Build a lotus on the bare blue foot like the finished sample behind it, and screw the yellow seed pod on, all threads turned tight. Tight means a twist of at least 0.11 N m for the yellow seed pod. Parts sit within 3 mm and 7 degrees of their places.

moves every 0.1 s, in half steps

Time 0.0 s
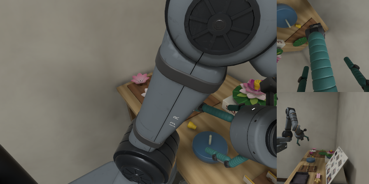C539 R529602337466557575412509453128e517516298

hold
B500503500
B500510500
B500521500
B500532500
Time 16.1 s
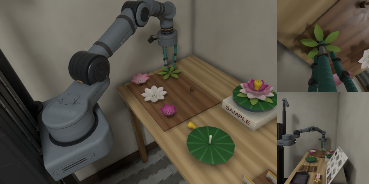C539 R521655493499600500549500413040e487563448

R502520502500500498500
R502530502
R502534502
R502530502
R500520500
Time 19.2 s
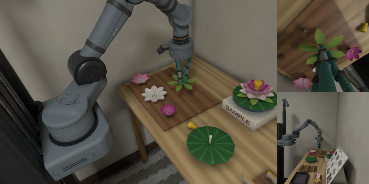C539 R530645439500600501549501413016e489533419

R520498386
R520498386
R520498388
R520498388
R520498388
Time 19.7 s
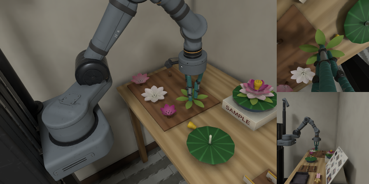C539 R535644408500600501549501413016e494528402

R520498388
R520498388e515498440
R520498388
R518498390
R520500394
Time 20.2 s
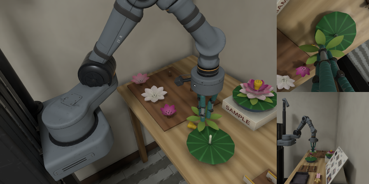C539 R540644381500600501549501413016e499527384

R517508412
R511516434
R507522464
R502524486
R500516498
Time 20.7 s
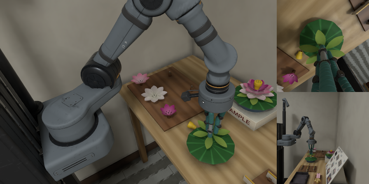C539 R542648366499600500549501413016e505529375

hold
hold
hold
R500500502506500488500
R500500502510500476500
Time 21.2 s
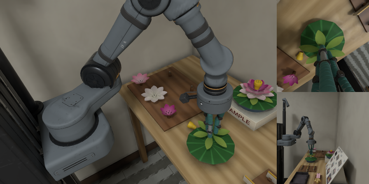C539 R542649366503600502549500413016e503529375

R498498500510500470500
R498498500508500472500
R500500496504500482500
hold
hold
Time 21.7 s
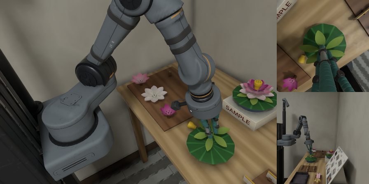C539 R542649366522597507549495413016e496527373

hold
hold
R496502500
R494504500
hold
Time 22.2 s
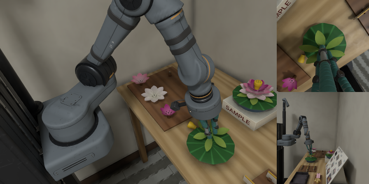C539 R541649366521597507549496413016e495527372

hold
hold
R502500502498500512500
R502498502494500524500
R506500498490500530500
R504500496490500528500
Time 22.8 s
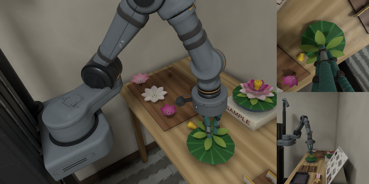C539 R542649366508600504550499413016e503527373

R500498498492502518500
hold
R500500500500500500500
hold
hold
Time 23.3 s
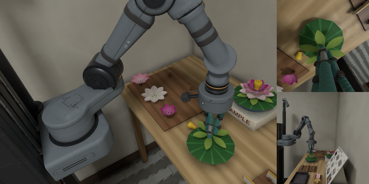C539 R542649366500600500549500413016e506529374

R500504500
R500508500
R500510500
R500510500
R500510500
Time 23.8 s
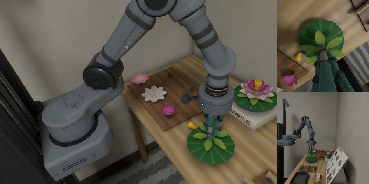C539 R542651366500600500549500413016e507530374

R500510500
R500506500
R500502500
hold
hold
R500512500
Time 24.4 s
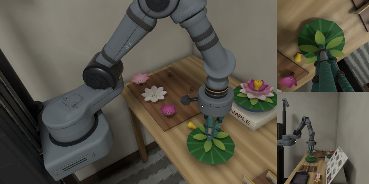C539 R542652366500600500549500413016e508530374

R500524500
R500532500
R500540500
R500532500
R500518500
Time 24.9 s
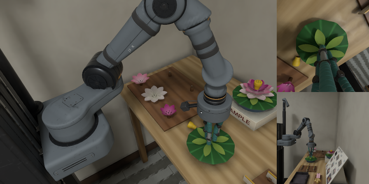C539 R542659366501600500549500413016e511535373

R500510500
hold
hold
hold
R500500500500500500509
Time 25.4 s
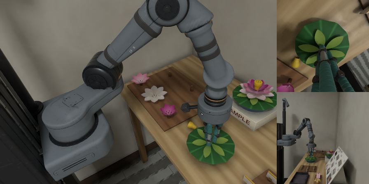C539 R542660366500600500549500413016e512536373

hold
hold
hold
R500498500
R500478500
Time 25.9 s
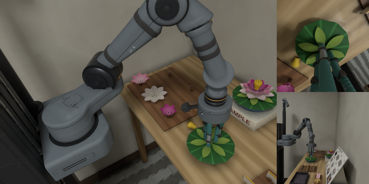C539 R542660366500600500549500413025e512535373

R498454502
R490438516502498500500
R479436536506498500540
R465456563516494502540
R453480587526486504540
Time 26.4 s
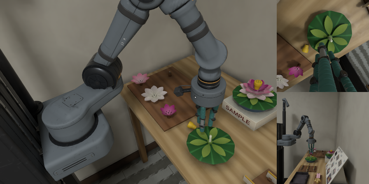C539 R538646373500600506551505414030e502526376

R446494599534480503540
R444498603536478501540
R444500603536478499540
R444504603536476497540
R444508603528476494540
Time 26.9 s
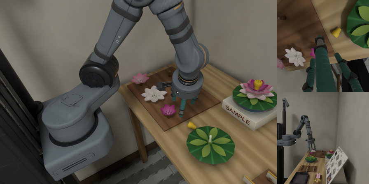C539 R522646403496593537568529433077e498525380

R444512599516478492540
R440518597498478492540
R443522593482476490535
R445526591472476490500
R447530587468478489500
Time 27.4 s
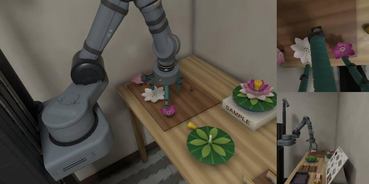C539 R507652428496597525583517447122e488526401

R455528573470480492500
R463524559474482494500
R469522550478486496500
R473520546480490496500
R479514536484494496500
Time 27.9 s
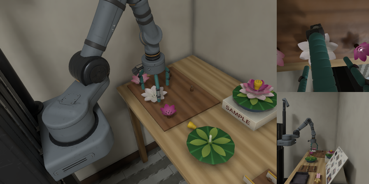C539 R498658444499600503591502458126e482529424

R490508518490498498500
R498502504
hold
hold
hold
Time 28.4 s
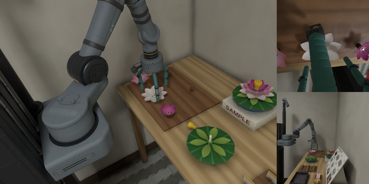C539 R497659445500600500591500458126e480531428

R498506500
R496512500
R496522500
R496528500
R498526500
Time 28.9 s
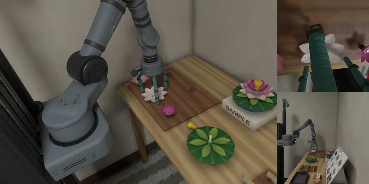C539 R496664445499600500591500458126e481534430

R500518500
R502510500
hold
R500500500
R500500500500500498483
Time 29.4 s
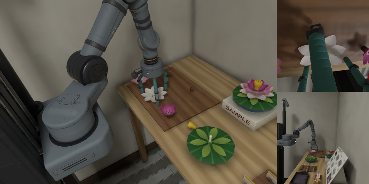C539 R497666445500600500591500458126e482536431

hold
R500500500500500500500
hold
hold
R500500500500500500497
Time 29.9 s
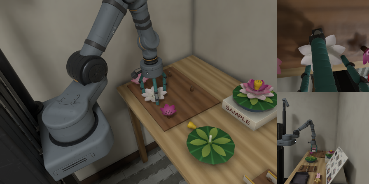C539 R497666445500600500591500458109e482536431

hold
hold
hold
hold
R500498502
hold
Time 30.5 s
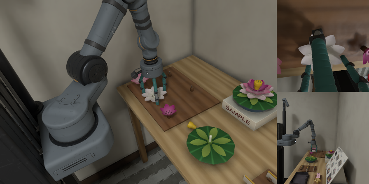C539 R497665445500600500591500458108e482536431

R500498500
R500498500
hold
hold
R500492500
R500482500
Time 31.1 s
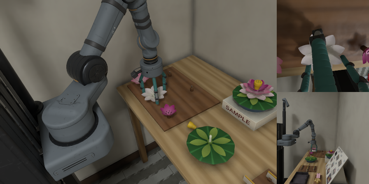C539 R497664445500600500591500458107e482535431

R500474500
R500466498
R506450488
R514438474
R529444450
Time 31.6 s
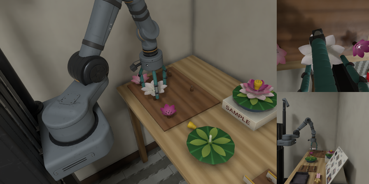C539 R498653443500600500591500458107e477527423

R543460427e509472438
R553478411
R556488405
R558496403
R558498403
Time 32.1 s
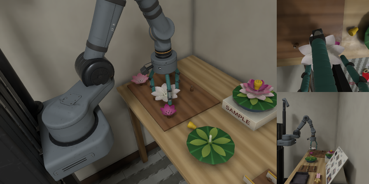C539 R511647420500600501591500458107e485521406

R558498403
R558496403
R558496403
R558496401
R558498403500500500500
